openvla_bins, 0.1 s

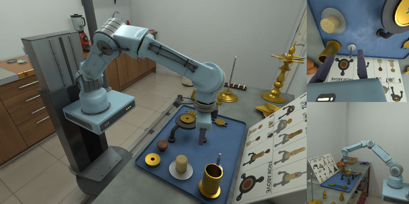R 169 94 603, 3 85 53, 23 -52 82, 62. Base. Camera 552, -3 -85 -52

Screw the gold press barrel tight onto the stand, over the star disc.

126 134 118 127 102 111 219 128 128 128
